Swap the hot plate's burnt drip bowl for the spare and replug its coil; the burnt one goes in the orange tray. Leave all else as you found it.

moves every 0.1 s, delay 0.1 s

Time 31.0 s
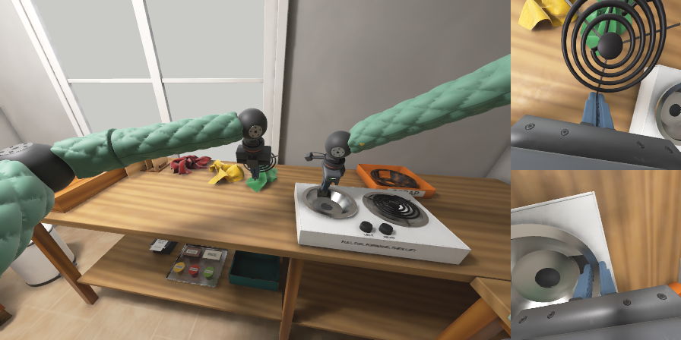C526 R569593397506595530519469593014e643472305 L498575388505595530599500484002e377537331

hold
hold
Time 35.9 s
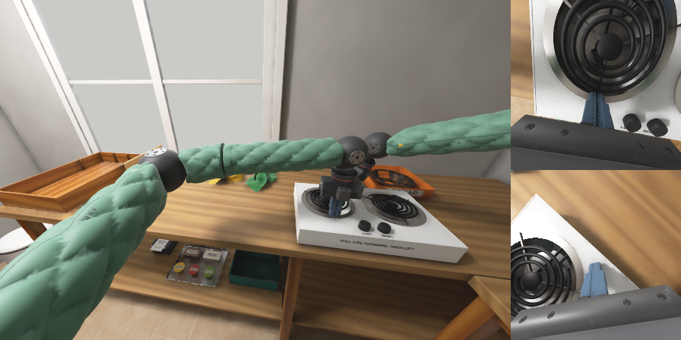C526 R585593398475593526569498572000e668496289 L562592356500600498599500484002e437546348

R500509502 L498499497
R500509503 L498497494
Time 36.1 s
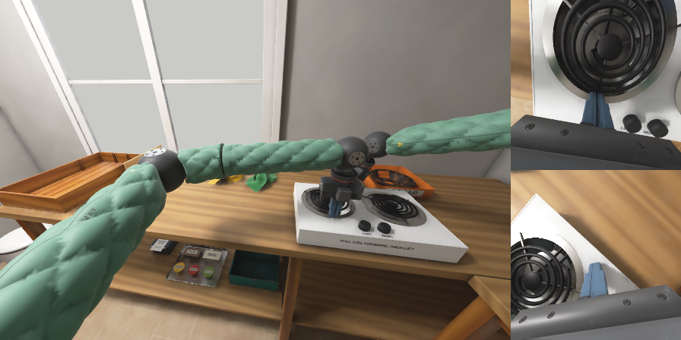C526 R585593397475594524569500572000e668496289 L561593356500600499599500484002e436546348

hold
L498497494
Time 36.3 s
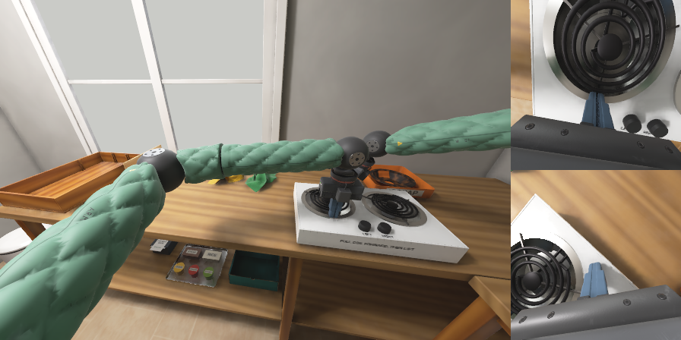C526 R585593397475594524569500572000e668496289 L561593356501600501599499485002e435546347

hold
hold
R500503500 L499498496498500501518
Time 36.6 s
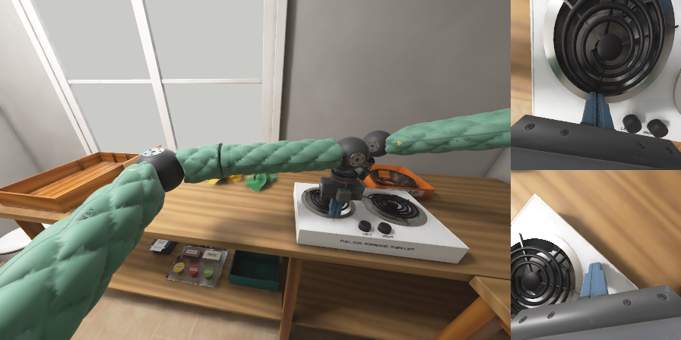C526 R585593397475594523569500572000e668496288 L561593355501600501599499485002e435546347

R500497499 L500498498
R500496499 L500498498499500500500
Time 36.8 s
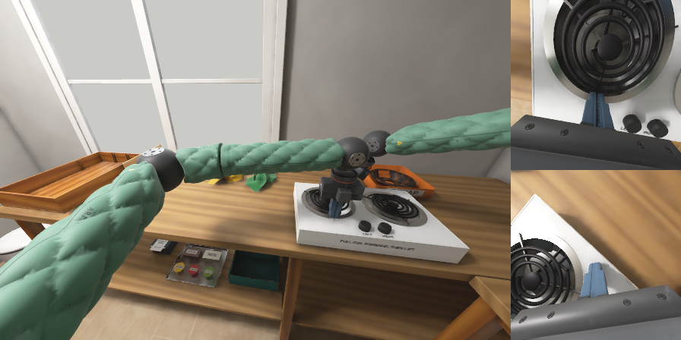C526 R585593397475594523569500572000e668496288 L561593355501600501599499484002e435546347

R499494498e498499505 L499497498
R499487498 L499488498
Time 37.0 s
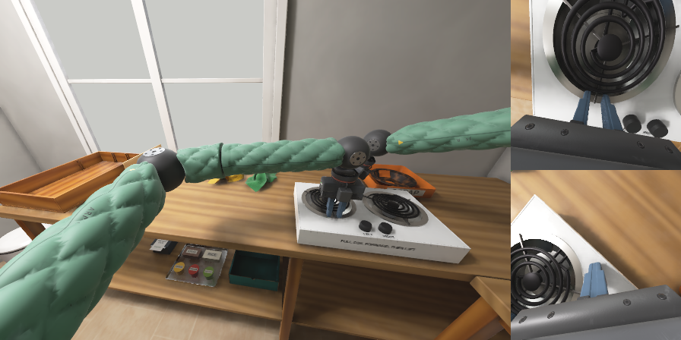C526 R585592397475594524569500572000e668496287 L561592355501600500599499484020e435546346

R500477498500500500540 L498478498500500500540
R504466498500501499540 L494466499501500500540e501484499
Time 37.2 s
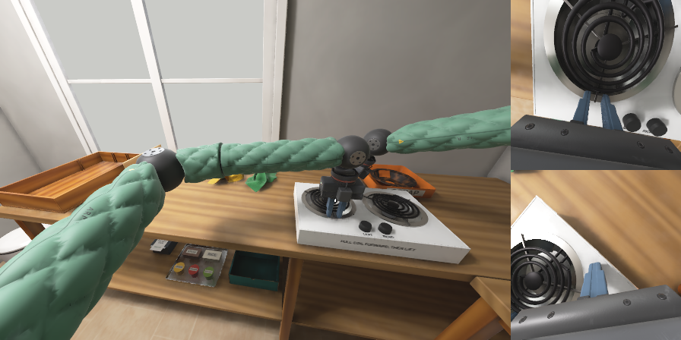C526 R585591397476594524569500572000e667494286 L561591355501600500599499484020e435545346

R509459497501502498540 L488459501502500499538e494480498
R516461497501506495540 L479458504507500496500e477478496
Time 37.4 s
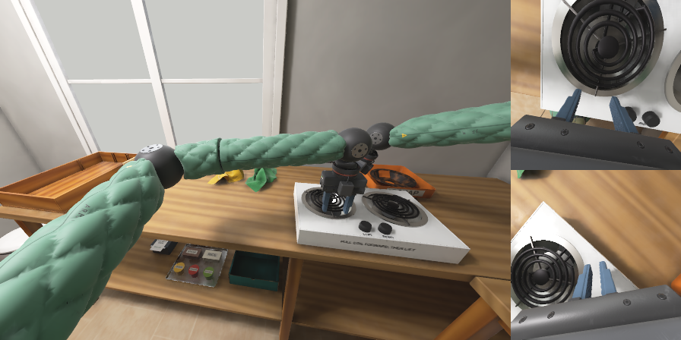C526 R585585396476594524570500572026e667492284 L560585355501600500599499484060e434542346

R522471496502511492536 L471465506511500492500
R528475496502514491500 L466469509513500491500
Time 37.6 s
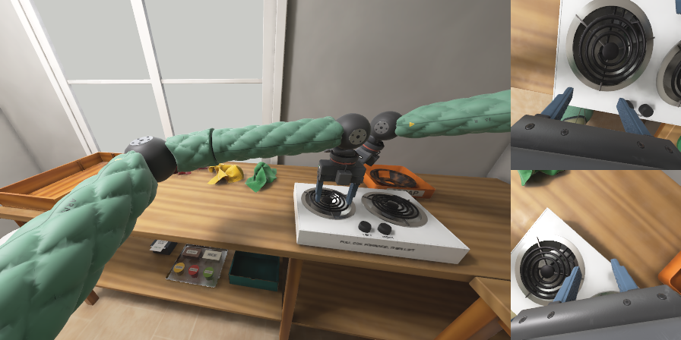C526 R589576396480595526572497569065e665487280 L556576356503600505599498484080e429536345

R532476496502514490500 L464472509513500491500
R534479495502514490500 L470477507511500493500
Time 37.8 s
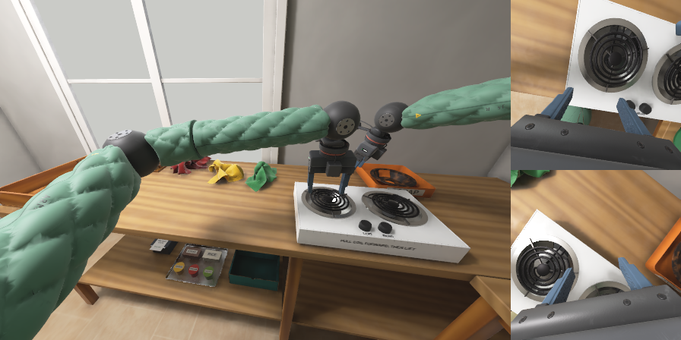C526 R595571396488595529578491561080e662479275 L550569358510599514598492484080e419533344

R531481495502513491500e480470492 L477482505508500495500
R527483495502511492500e482474495 L484488503506500496500
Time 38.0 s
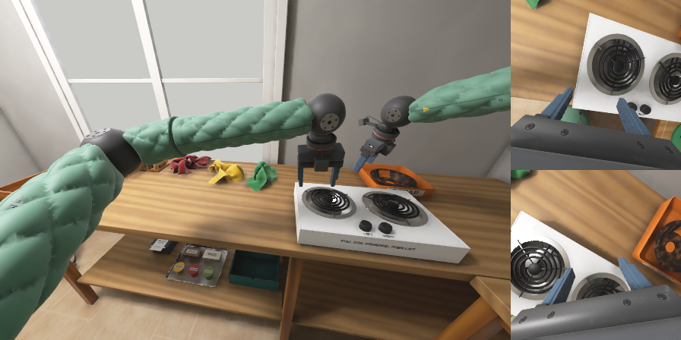C526 R602566395498595531583485553080e658473271 L543564360516596522598488483080e411532342

R520486496501508494500e486483499 L490492501504500497500
R514490497501506496500e494494502 L494496500502500499500
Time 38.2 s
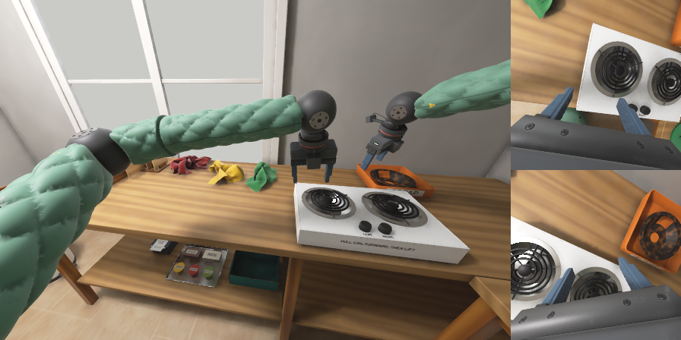C526 R608564394506595532586479546080e654467268 L540562361518595527597486482080e406532341

R509493498501504497500e502503504
R505496498e504506506
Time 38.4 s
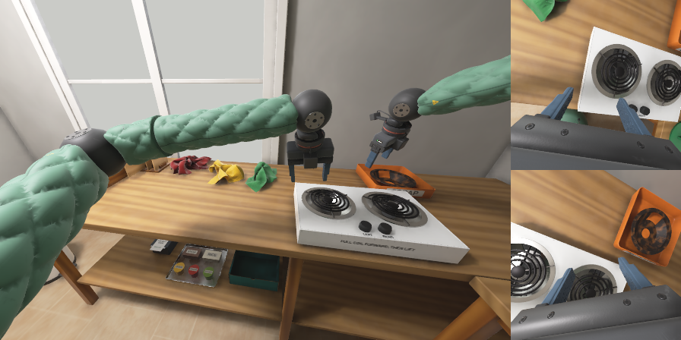C526 R611561394510594532588476542080e653465267 L538561361520594528597485482080e404532341

Re502504508
L499498499
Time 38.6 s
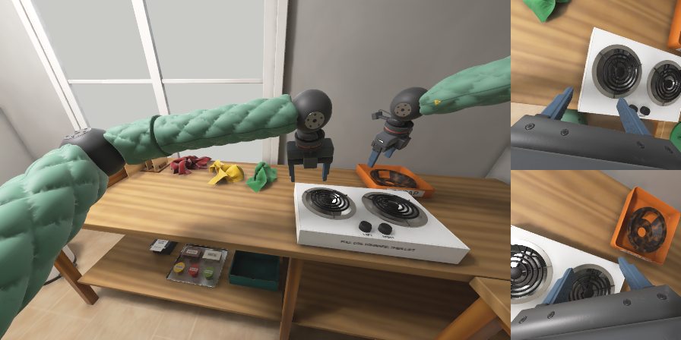C526 R613561394512594532588475540080e653466266 L538561361519594528597485482080e404532341

hold
hold
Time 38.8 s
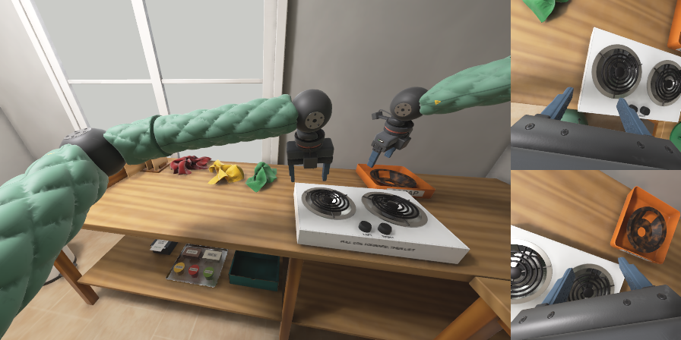C526 R613561394512594532588475540080e653465266 L538561361519594528597485482080e404532341

hold
hold
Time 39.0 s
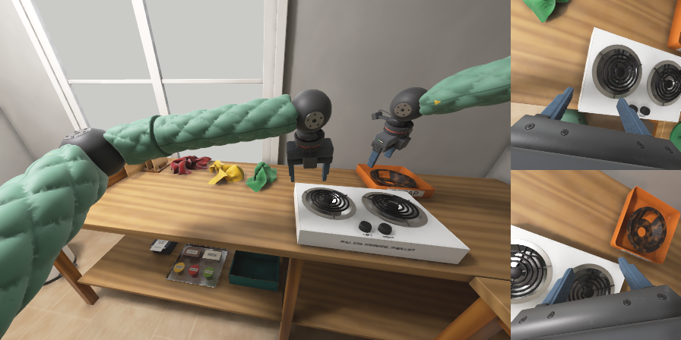C526 R613561394512594532588475540080e653465266 L538561361519594528597485482080e404532341

hold
hold
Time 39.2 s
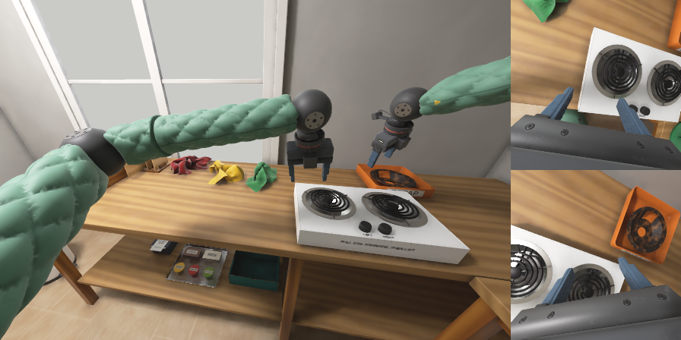C526 R613561394512594532588475540080e653465266 L538561361519594528597485482080e404532341

hold
hold
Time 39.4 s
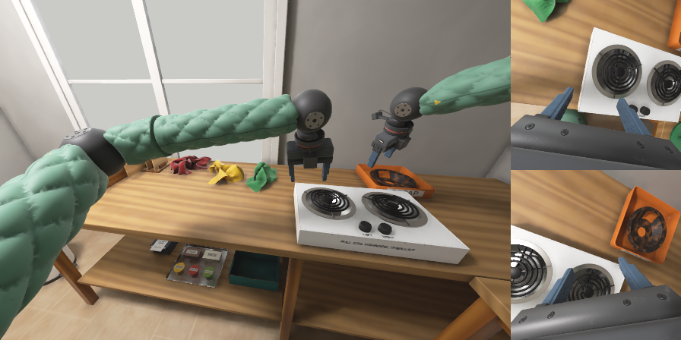C526 R613561394512594532588475540080e653465266 L538561361519594528597485482080e404532341

hold
hold
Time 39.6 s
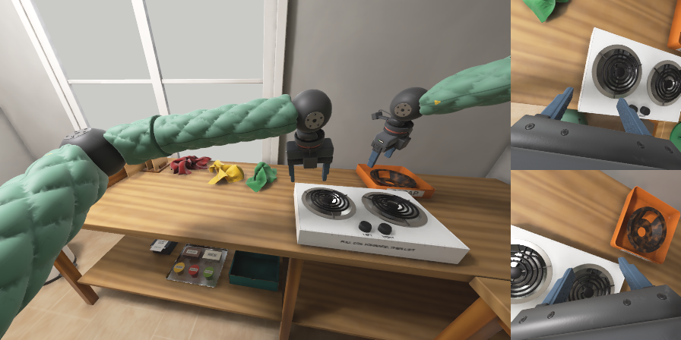C526 R613561394512594532588475540080e653465266 L538561361519594528597485482080e404532341

done
